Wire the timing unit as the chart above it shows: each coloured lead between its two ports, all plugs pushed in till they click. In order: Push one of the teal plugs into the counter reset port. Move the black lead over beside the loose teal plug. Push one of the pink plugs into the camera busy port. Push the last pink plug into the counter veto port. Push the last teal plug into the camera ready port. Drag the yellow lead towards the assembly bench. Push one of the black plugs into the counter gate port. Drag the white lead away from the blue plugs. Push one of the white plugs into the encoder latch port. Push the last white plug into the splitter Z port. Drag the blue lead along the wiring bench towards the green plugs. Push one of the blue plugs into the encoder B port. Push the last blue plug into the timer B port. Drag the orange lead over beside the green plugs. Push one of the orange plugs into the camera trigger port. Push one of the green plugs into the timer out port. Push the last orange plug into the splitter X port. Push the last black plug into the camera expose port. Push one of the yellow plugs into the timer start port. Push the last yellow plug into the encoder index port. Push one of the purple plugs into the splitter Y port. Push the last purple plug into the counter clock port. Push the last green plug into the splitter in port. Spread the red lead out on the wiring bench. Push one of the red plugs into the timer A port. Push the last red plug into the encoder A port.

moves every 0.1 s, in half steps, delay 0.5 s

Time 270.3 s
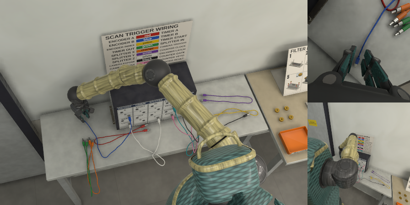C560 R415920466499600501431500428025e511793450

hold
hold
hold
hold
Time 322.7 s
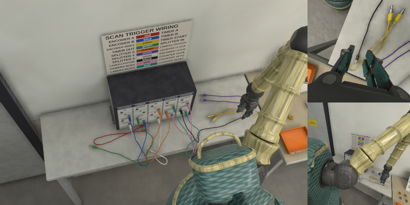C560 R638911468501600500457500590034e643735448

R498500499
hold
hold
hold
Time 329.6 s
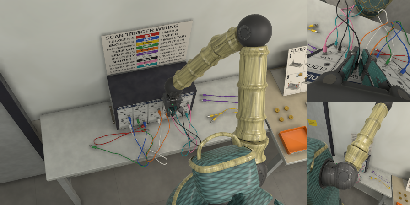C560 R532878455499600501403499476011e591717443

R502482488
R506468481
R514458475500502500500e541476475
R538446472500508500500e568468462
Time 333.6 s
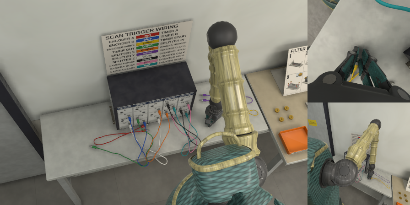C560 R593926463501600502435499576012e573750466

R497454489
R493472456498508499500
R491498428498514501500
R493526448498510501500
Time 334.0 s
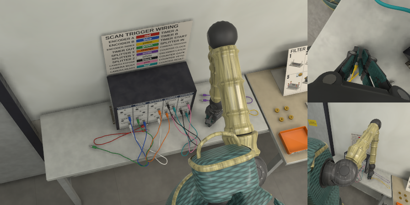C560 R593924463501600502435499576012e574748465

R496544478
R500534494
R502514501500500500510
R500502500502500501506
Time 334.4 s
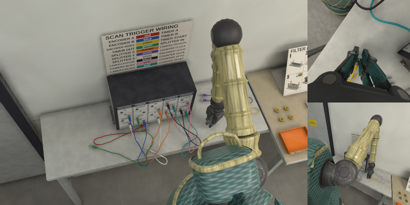C560 R592918456500600501438500579012e575742461

hold
hold
R500500500
R500492500e499490496
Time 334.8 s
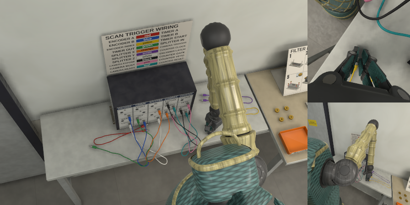C560 R592925451500600500441500581014e567751465

R498480499e505478489
R499462498e518458481
R501450498500500500508e529444473
R501450498e531444474
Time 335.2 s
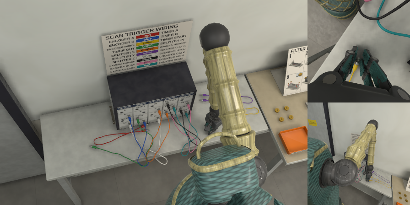C560 R592925451500600500441500581018e567751465

R500460500e528454477
R498478499e517474486
R498494499e506492495
hold
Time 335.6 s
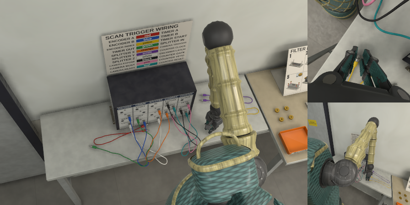C560 R592918451500600500441500581021e570743461

R500500500
R500496500500498500500
R503486503500488500500
R508478507500476500500
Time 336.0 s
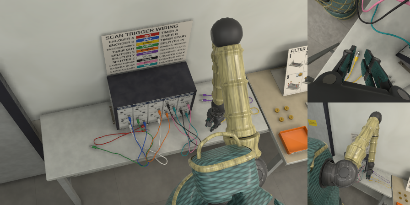C560 R592912451500600500441500580026e574736458

R510484509500452500500
R510494509500428500508e472500496
R510500509500418500500e449510497
R508500509500416500500
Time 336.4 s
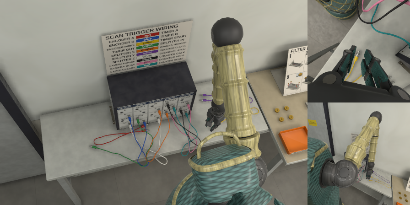C560 R592911452500600500438500578026e575735457

R508500507500418500500
R510500507500418500500e414528493
R510500509500418500500e407536490
R506502508500418500500e415538491
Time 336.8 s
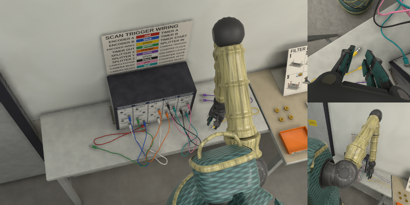C560 R594909453500600500412499547034e574733455

R508502507500418500500
R510502507502416501500
R510502507501416502500
R510502507500418500500
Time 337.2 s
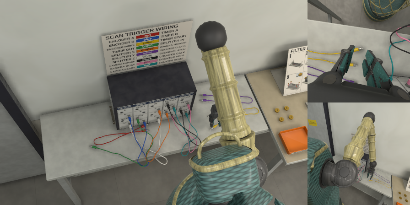C560 R597909456499600500403500476034e554739454

R508502507500418500500
R508502507500418500500
R510502509499418502500
R510504509499416502500e465540500
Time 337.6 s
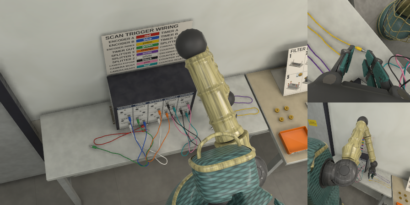C560 R599910457499600501437500422034e540748452

R510504509500416500500
R510506507500422500500
R510516507500444500500
R510524507500468500500
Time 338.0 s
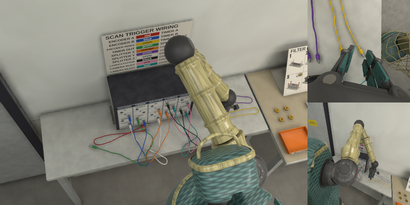C560 R600910459499600500488500401034e532754452

R505520504
R499508502
R498500499502500501500
R501498498
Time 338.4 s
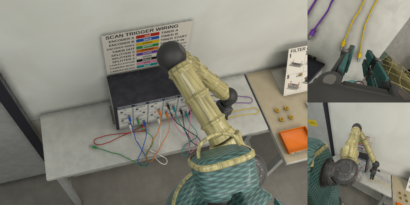C560 R603912461499600499550500413034e525764452

hold
hold
R502518494500498500491
R505536491500496500500
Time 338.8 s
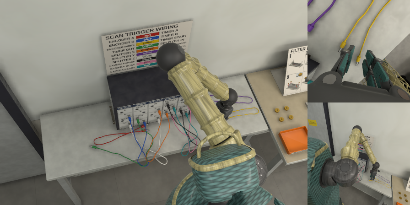C560 R603915462499600499554500416034e525767453

R504540495
R500534500
R498524499
R499516498500500500500
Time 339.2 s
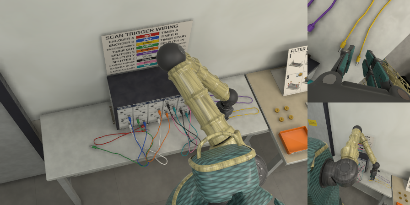C560 R604917462499600499555500417034e525769454

R501508498
R500504500500500500475
hold
hold
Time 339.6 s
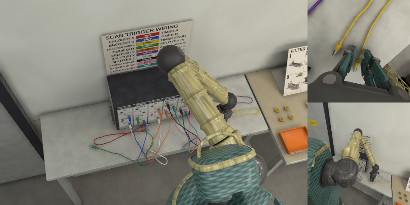C560 R604924461498600499556500417025e526775457

hold
hold
Re526478510
Re559454520
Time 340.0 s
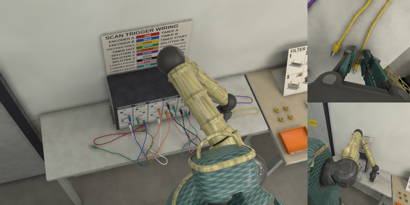C560 R604926461498600499556500417019e526778458

Re573448522
Re579450522
Re582452521
Re580458518
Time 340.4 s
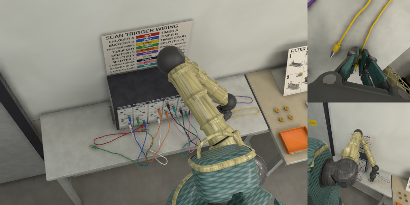C560 R604926461499600499556500417011e526778458

Re579462516
Re579466514
Re580470512
Re577474509
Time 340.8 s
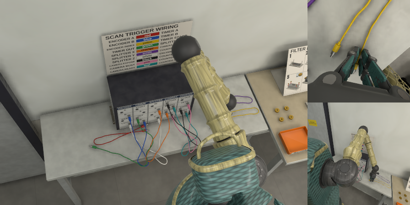C560 R604926461499600499556500417011e545764463

Re571478507
Re567482506
Re561486504
Re554490502
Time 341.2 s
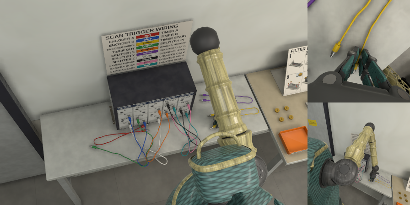C560 R604926461499600499556500417011e563756466

Re547492502
Re543494503
Re537496501
Re534496500
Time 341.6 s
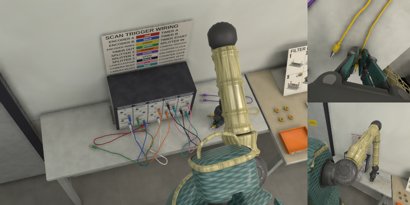C560 R604926461499600499556500417011e578751467

R498498499
R498490499
R498476499
R499458498
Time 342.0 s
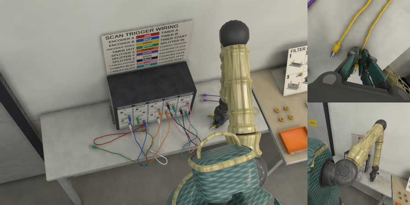C560 R604926461499600499556500417011e585750468

R495440496
R489420497
R481406494
R469396491
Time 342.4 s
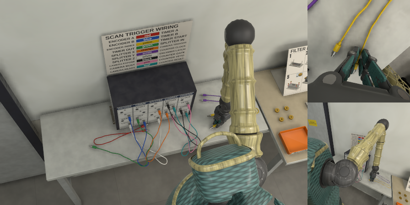C560 R604924461499600499556500417011e590748467

R454392486500504500500
R439398481498518499500
R427404478498536499500
R417412477500548500500
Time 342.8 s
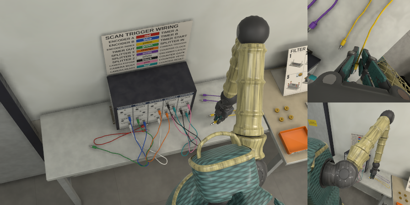C560 R602907460498600499556500417011e601729454

R410420474499552502500
R402430470499558502500
R399440469499562502500
R391452467498566501500
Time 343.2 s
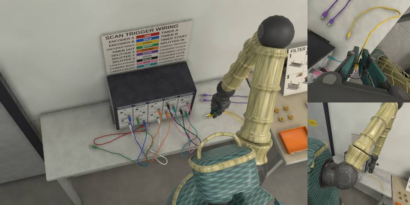C560 R590884457498600500543500410011e607709435

R385460467499568502500
R383472466499570502500
R383480464499572504500
R381488464501574504500
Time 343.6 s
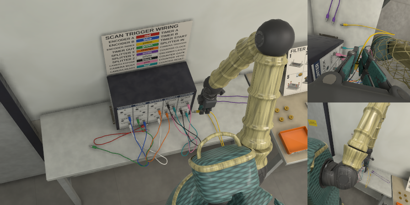C560 R569868450498600501501501400011e594697418

R381494466501574502500
R378500467499572502500
R378508469499570502500
R382520476499564502500
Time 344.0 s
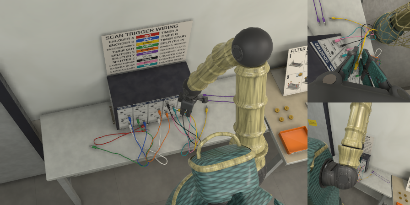C560 R544861443498600502450501413011e572693404

R386534484501554502500
R406556505499532502500e414552514
R430574523499512502500
R460570530
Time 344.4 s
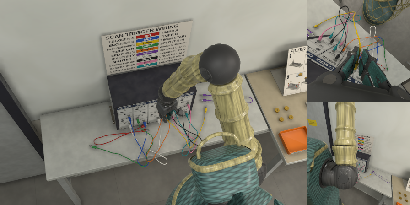C560 R521860437499600504415501447011e552694392

R482552526
R494526513
R497508503
R498500501
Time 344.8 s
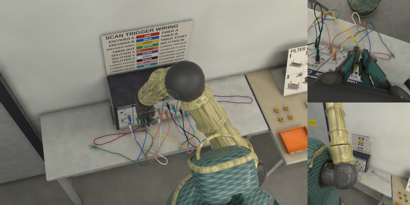C560 R497871436500600504403501477011e525707388

hold
hold
hold
R499498504498498501500
